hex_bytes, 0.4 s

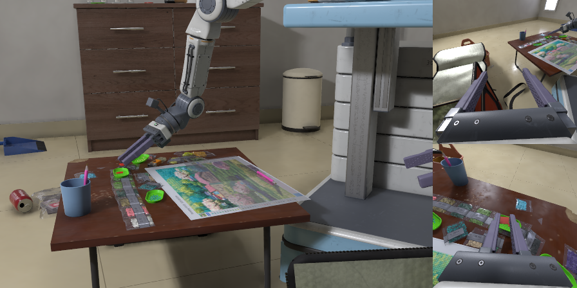R -252 363 1229, -72 53 -45, -53 0 85, 20. L 312 229 698, -93 33 14, 14 -1 99, 80. Camera 411, 0 25 97, 100 1 0

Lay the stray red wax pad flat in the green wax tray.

75E8028B77E580180EC77800800800800800800000
